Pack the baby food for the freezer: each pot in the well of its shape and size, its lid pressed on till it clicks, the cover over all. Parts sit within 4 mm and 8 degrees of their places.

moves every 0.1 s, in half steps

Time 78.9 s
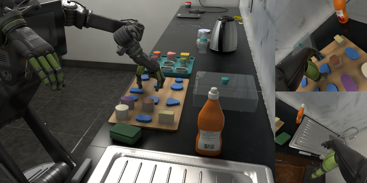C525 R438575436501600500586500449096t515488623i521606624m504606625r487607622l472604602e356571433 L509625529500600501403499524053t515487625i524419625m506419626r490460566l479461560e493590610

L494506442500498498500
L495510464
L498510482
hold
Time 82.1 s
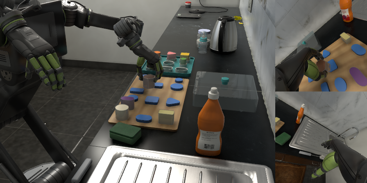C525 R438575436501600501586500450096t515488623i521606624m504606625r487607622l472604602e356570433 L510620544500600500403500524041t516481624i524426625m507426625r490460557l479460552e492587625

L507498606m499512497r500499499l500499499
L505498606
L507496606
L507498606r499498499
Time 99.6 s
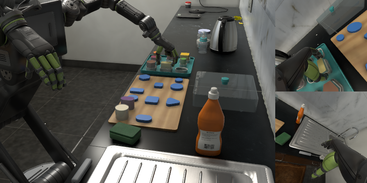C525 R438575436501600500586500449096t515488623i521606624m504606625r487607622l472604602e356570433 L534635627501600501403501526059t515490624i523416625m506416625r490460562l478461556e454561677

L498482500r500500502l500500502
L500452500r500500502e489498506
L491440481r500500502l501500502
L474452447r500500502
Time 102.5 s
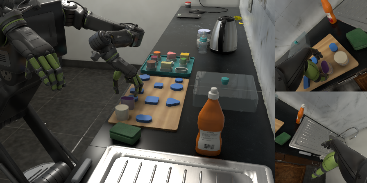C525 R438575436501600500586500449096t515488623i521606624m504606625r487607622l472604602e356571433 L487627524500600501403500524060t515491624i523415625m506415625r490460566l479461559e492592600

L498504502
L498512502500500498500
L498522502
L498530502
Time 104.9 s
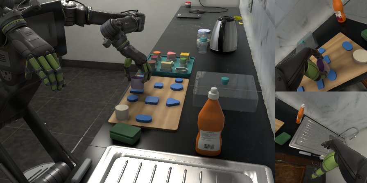C525 R438575436501600501586500449096t515488623i521606624m504606625r487607622l472604602e356571433 L499620541500600500403500524046t516483624i523424625m506419625r490459557l479459552e494579621

L562498594
L561498592r500499499
L562498594
L564496596
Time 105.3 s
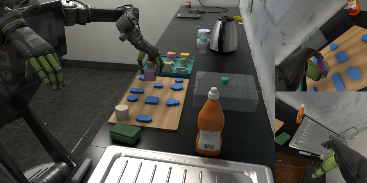C525 R438575436501600501586500449096t515488623i521606624m504606625r487607622l472604602e356571433 L512620561500600501403500525046t516483624i523424625m506419625r490458556l478458551e487577644

L562498594
L562498594
L561498592
L564496594
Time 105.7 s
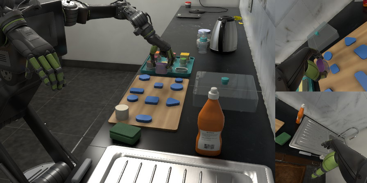C525 R438575436501600500586500449096t515488623i521606624m504606625r487607622l472604602e356571433 L526620581500600501403500525046t516483624i523424625m506419625r490458556l478458551e476573660

L564496594
L562498594
L559498593
L561496592
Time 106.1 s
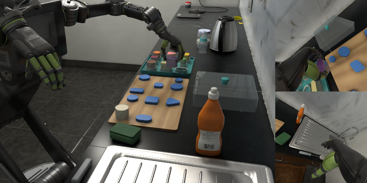C525 R438575436501600500586500449096t515488623i521606624m504606625r487607622l472604602e356571433 L540620602500600501403500525046t516483624i523424625m506419625r490458556l478458551e468570667

L561498592
L559504591
L544522569
L526538543
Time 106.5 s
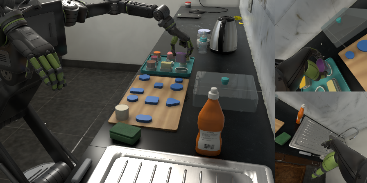C525 R438575436501600500586500449096t515488623i521606624m504606625r487607622l472604602e356571432 L551621618500600501403500524046t516483624i523424625m506419625r490458556l478458551e466569669

L511542521
L501532506
L498516498
hold
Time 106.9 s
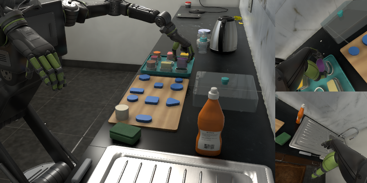C525 R438575436501600500586500449096t515488623i521606624m504606625r487607622l472604602e356571432 L554629622500600501403500525046t516483624i523424625m506419625r490458556l478458551e467570669

hold
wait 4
L496498499
L494502497502498500500
L494506497
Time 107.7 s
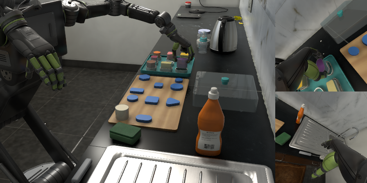C525 R438575436501600500586500449096t515488623i521606624m504606625r487607622l472604602e356571432 L554630622500600501403500524046t516483624i523424625m506419625r490458556l478458551e467570669

L495508497500498500500
L496508499
L496508501
L496508501
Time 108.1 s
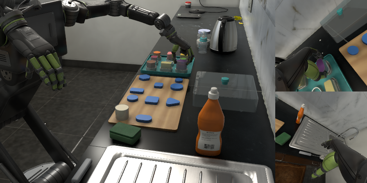C525 R438575436501600500586500449096t515488623i521606624m504606625r487607622l472604602e356571432 L553632622500600501403500523046t516483624i523424625m506419625r490458556l478458551e467571668

L498508500
L498508500
L498508500
L498508500t500485497i500505499m500510498
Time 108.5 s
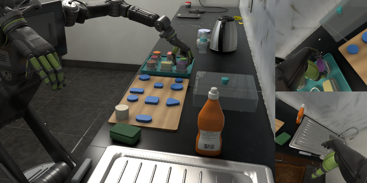C525 R438575436501600500586500449096t515488623i521606624m504606625r487607622l472604602e356571432 L553635622500600501403500523046t516483624i523424625m506419625r490458556l478458551e467571668

Lt500496500i500502500m500503500
Lt500501500i500499500m500499500
L498496500500500500500t500503500i500496500m500497500
Lt500504500i500495500m500495500
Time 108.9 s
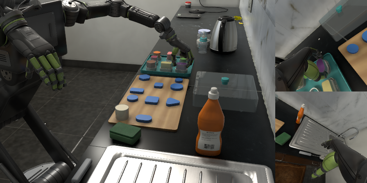C525 R438575436501600500586500449096t515488623i521606624m504606625r487607622l472604602e356571433 L553636622500600501403500523051t515485624i524422625m506417626r490458556l478458551e467572668

hold
Lt500503500i500497500m500501500r500501501l500501501
Lr500503503l500501504
Lr500502506l500501503
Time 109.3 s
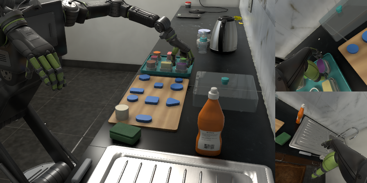C525 R438575436501600500586500449096t515488623i521606624m504606625r487607622l472604602e356571433 L553635622500600501403500523057t515489625i524418625m506416626r490459558l478459553e467572668

Ll501502503
Lr500500503l501502503
Lr500500502
Lr500500502
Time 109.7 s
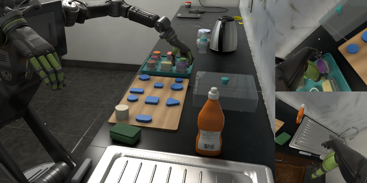C525 R438575436501600500586500449096t515488623i521606624m504606625r487607622l472604602e356571432 L553635622500600501403500523057t515489624i524417625m506417626r490460563l479462557e467572668

L498490500r500500502l500500502
L498464500r500500502
L493440493
L475444465l500499501
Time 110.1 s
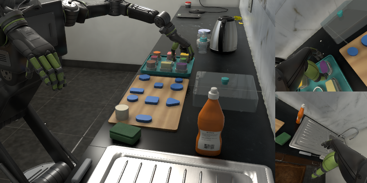C525 R438575436501600500586500449096t515488623i521606624m504606625r487607622l472604602e356571432 L552627620500600501403500523057t515489624i524417625m506417626r490460565l478462559e467570669

L456462433
L446482415
L445492409e518502487
L443498409e525504478
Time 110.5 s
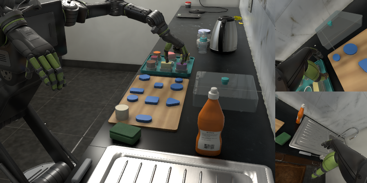C525 R438575436501600500586500449096t515488623i521606624m504606625r487607622l472604602e356571433 L542624602500600501403500523057t515489624i524417625m506417626r490460565l478461560e468570667

L443498407e530510472
L441500407e534516467
L443498409e539518458
L443498409e542518452
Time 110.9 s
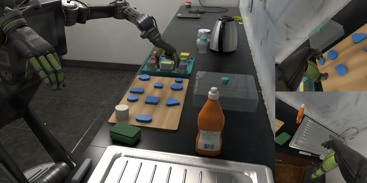C525 R438575436501600500586500449096t515488623i521606624m504606625r487607622l472604602e356571433 L530624582500600501403500523057t515489624i524417625m506417626r490460565l478461560e475573660

L443498409
L441498409
L443500409
L443500409
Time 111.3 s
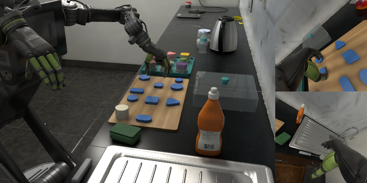C525 R438575436501600500586500449096t515488623i521606624m504606625r487607622l472604602e356570433 L518625562500600501403500523057t515489624i524417625m506417626r490460565l478461560e485578647

L443498409500502500500e541516416
L443498411e536514410
L443498409e531518401
L443500409e524518394
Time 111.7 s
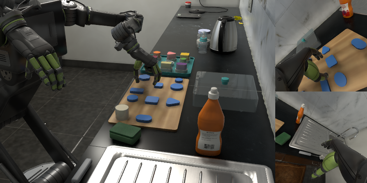C525 R438575436501600500586500449096t515488623i521606624m504606625r487607622l472604602e356570433 L506625543500600501403500524057t515489624i524417625m506417626r490460565l478461560e493582627

L443498409e517514393
L443498409e509512392
L443498411e501510391
L443500411e493508392
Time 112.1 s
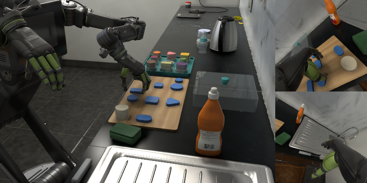C525 R437575436501600500586500449096t515488623i521606624m504606625r487607622l472604602e356570433 L494625523500600501403500524057t515489624i524417625m506417626r490460565l478461560e495585603

L444500415e486508397
L451500426498500500500e482506414
L462504443
L474508461
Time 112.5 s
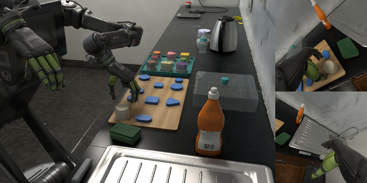C525 R437575436501600501586500449096t515488623i521606624m504606625r487607622l472604602e356571433 L484626507500600501403500524057t515489624i524417625m506417626r490460565l478461560e491586584

L485510478
L493508491
hold
hold
hold
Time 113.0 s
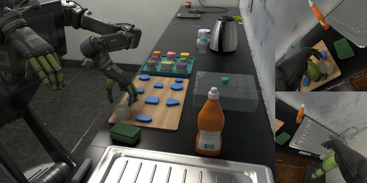C525 R437575436501600500586500449096t515488623i521606624m504606625r487607622l472604602e356571433 L483627505500600501403500524057t515489624i524417625m506417626r490460565l478461560e489587580

hold
hold
L501496506
hold
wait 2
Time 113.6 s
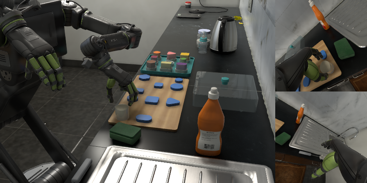C525 R437575436501600501586500449096t515488623i521606624m504606625r487607622l472604602e356571433 L483627505500600501403500524057t515489624i524417625m506417626r490460565l478461560e490587581

L501508504
L501518506
L501528506
L501530504
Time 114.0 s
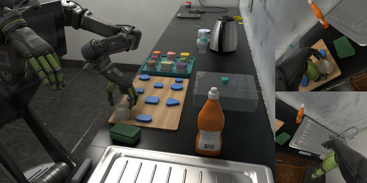C525 R437575436501600501586500449096t515488623i521606624m504606625r487607622l472604602e356571433 L483632506500600501403500524057t515489624i524417625m506417626r490460565l478461560e489589582

L499526504
L498516502
hold
L498500502
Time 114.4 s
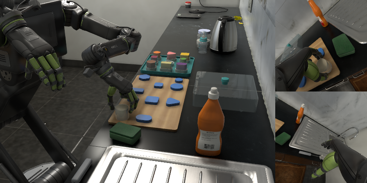C525 R437575436501600501586500449096t515488623i521606624m504606625r487607622l472604602e356571433 L483635506500600501403500524057t515489624i524417625m506417626r490460565l478461560e489591582

Lt500494500i500506500m500506500
Lt500498500i500501500m500501500
Lt500491499i499504500m500504499r500499499l501500499
Lt500496500i500505500m500506500r500500501l501500500
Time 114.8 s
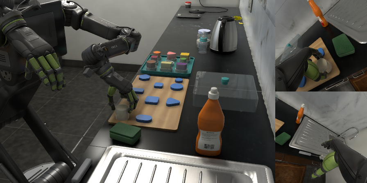C525 R437575436501600500586500449096t515488623i521606624m504606625r487607622l472604602e356571433 L483635506500600501403500524048t515484624i523421625m506420625r490460565l479461559e489591582

Lt500501500i500505500m500505500r500500501
Lt500495500i500502500m500502500
Lt501484498i499503500m500503499r500500498l500500498
Lt502476496i499507499m500507498r500500497
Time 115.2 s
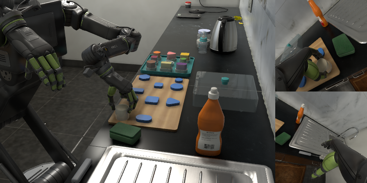C525 R437575436501600501586500449096t515488623i521606624m504606625r487607622l472604602e356571433 L483635506500600501403500524046t515483624i523422626m506422626r490460565l479461558e489591582

L500494502t501478495i499509498m500509497r500500497l501500497
L501472504t501478495i499512498m500512497r500500497
L504446512i499513498r500500497l501500498e510470503
L513438539r500500497l500500498e520460529
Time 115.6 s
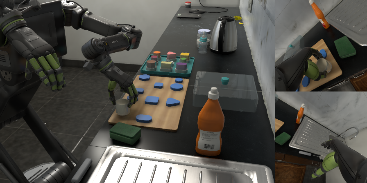C525 R438575436501600501586500449096t515488623i521606624m504606625r487607622l472604602e356571433 L484628507500600500403500524045t515482624i524423625m506422625r490460561l479461556e490589582

L526446569i499512498r500500497l500500498e529448561
L535458590e528454585
L538470598r500499497l500499498e520472598
L538484600e511484608
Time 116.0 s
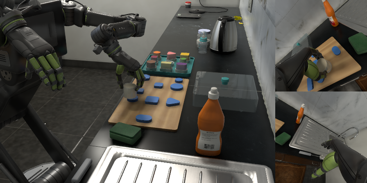C525 R438575436501600500586500450096t515488623i521606624m504606625r487607622l472604602e356571433 L491621526500600500403500524045t515482624i524423625m506422625r491460558l479460553e495580600

L538492600
L538496602t502478495r499499499l500499499
L538496600
L540498599
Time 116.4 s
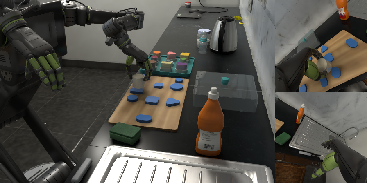C525 R437575436501600501586500449096t515488623i521606624m504606625r487607622l472604602e356571433 L500620547500600500403500524045t515482624i524423625m506422625r490459557l478459552e494578625

L540498599r500498499l500499499
L538498600
L538498602
L538498602
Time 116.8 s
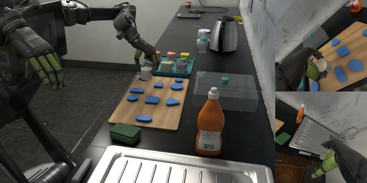C525 R438575436501600501586500449096t515488623i521606624m504606625r487607622l472604602e356571433 L508620569500600501403500524045t515482624i524423625m506422625r490457556l478458551e484575649

L538496600
L538498598
L538498600
L538496600
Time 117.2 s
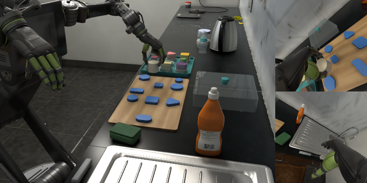C525 R438575436501600500586500449096t515488623i521606624m504606625r487607622l472604602e356571432 L517620590500600501403500524045t515482624i524423625m506422625r490457556l478458551e469570667

L538496600
L538498598
L538498598
L538496600
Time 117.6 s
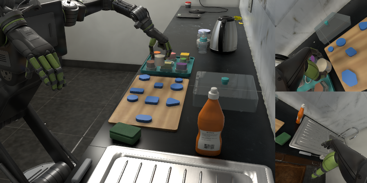C525 R438575436501600500586500449096t515488623i521606624m504606625r487607622l472604602e356571432 L525620611500600501403500524045t515482624i524423625m506422625r490457556l478458551e456564676

L538496600
L538498598
L538498598e473494512
L538498598e479500509
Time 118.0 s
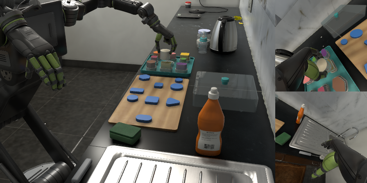C525 R438575436501600500586500449096t515488623i521606624m504606625r487607622l472604602e356571433 L534620633500600500403500524045t515482624i524423625m506422625r490457556l478458551e448561680

L535500592
L526520573
L516538544
L507542519502502500500
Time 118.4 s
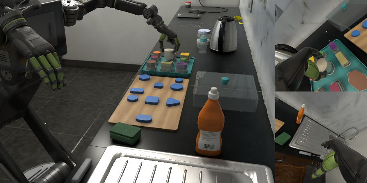C525 R438575437501600500586500449096t515488623i521606624m504606625r487607622l472604602e356571433 L539625646500600500403499524045t515482624i524423625m506422625r490457556l478458551e447561680

L503530504
L498516500t503478495
hold
hold
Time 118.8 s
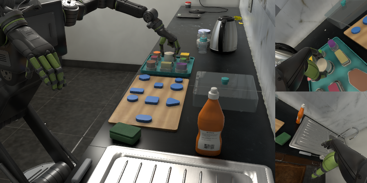C525 R438575436501600500586500449096t515488623i521606624m504606625r487607622l472604602e356571432 L539629647500600501403499525045t516482624i524423625m506422625r490457556l478458551e448562680

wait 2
L500496498
L499496494
L497496494
hold
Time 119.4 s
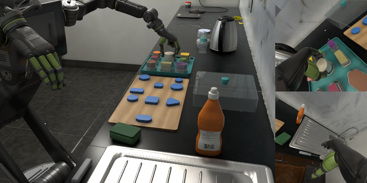C525 R438575436501600500586500449096t515488623i521606624m504606625r487607622l472604602e356571432 L539629646500600501403500525045t516482624i524423625m506422625r490457556l478458551e448562679

hold
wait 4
L498498500
L499502504496500501500
L499506506
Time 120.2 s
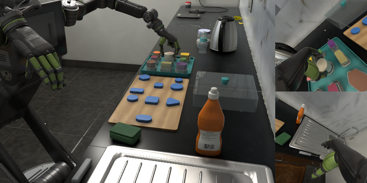C525 R438575436501600500586500449096t515488623i521606624m504606625r487607622l472604602e356571432 L539630647499600500403500525045t516482624i524423625m506422625r490457556l478458551e448562680

L499508504
L498508500
L498508498
L498510498t501478495
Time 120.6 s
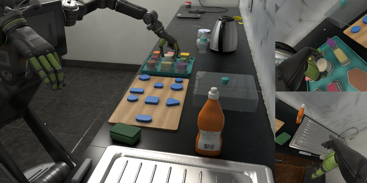C525 R438575436501600500586500449096t515488623i521606624m504606625r487607622l472604602e356571432 L539632647499600499403500525045t516482624i524423625m506422625r490457556l478458551e448562679

L498510498
L498508498
L498508498
L498506498t500489498i499506499m500506498
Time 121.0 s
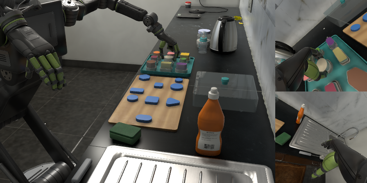C525 R438575436501600500586500449096t515488623i521606624m504606625r487607622l472604602e356571432 L539635647499600499403499525045t516482624i524423625m506422625r490457556l478458551e449562679

Lt501500500i500501500m500501500
Lt500502500i500498500m500498500
Lt500503500i500496500m500496500
Li500496500m500496500
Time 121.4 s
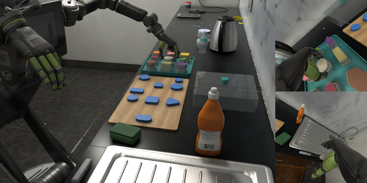C525 R438575436501600500586500449096t515488623i521606624m504606625r487607622l472604602e356571432 L539635647499600499403500525051t516485624i524420625m506419625r490457556l478458551e449562679

Lt500502500i500498500m500498500
L500498500t500502500m500501500r500500503l501502502
Lt499502500m500501500r500501504l500501503
Lt499501500r500502507l501502505
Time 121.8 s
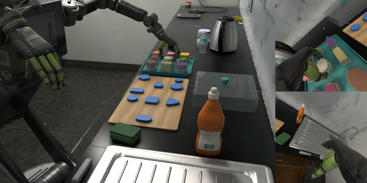C525 R438575436501600500586500449096t515488623i521606624m504606625r487607622l472604602e356571432 L539635647499600499403500525054t516487624i524418625m506419625r490458559l478459553e449562679

Ll500501504
Lr500499503
Lr500500502l500500502
Lr500500502
L498480500r500501502l500500502
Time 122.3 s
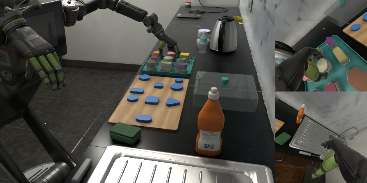C525 R438575436501600500586500449096t515488623i521606624m504606625r487607622l472604602e356571432 L539635647499600499403500525054t515488624i524418625m506419625r490459564l478460558e449562679

L498452500
L501440480
L504450445l501501501
L508470416t500495500i500505500m500505500
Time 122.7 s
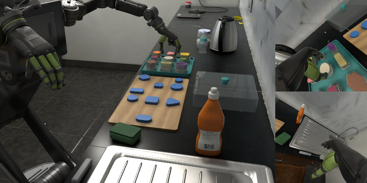C525 R437575437501600500586500449096t515488623i521606624m504606625r487607622l472604602e356571432 L539625642500600499403500525054t515488624i524418625m506419625r490459566l478461559e449562679

L512488401
L514496397t500499500i500501500m500501500
L512498397t500492499i499504500m500504499r500500499l500500499
L510498398t499500500i500501500m500501500r500500501l500499500
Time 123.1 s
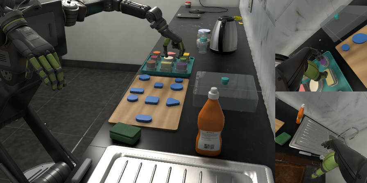C525 R438575436501600500586500449096t515488623i521606624m504606625r487607622l472604602e356571432 L543624620499600500403499524045t515483624i524423625m506423625r490460566l479461559e460566674

L510500398502500500500t500492499i500505499m500505499r500500499l500499499
L512504397t500502500i501500500m500499500r500500501l500500501
L512508397i500499500e561520445
L510520412m500498501
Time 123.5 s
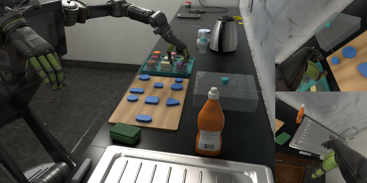C525 R438575436501600500586500449096t515488623i521606624m504606625r487607622l472604602e356571433 L545626598499600500403499524041t515481624i524425625m506424625r490460566l479461560e473572663

L506534439502500498500
L500544468
L498538488
L498524498
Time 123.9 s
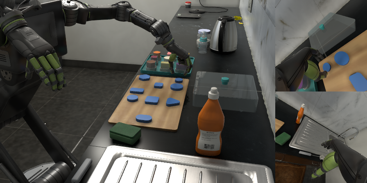C525 R438575436501600500586500449096t515488623i521606624m504606625r487607622l472604602e356571433 L547634589500600501403499524043t515482624i524424625m506424626r490460566l479461560e478575657

L498510500
hold
hold
hold
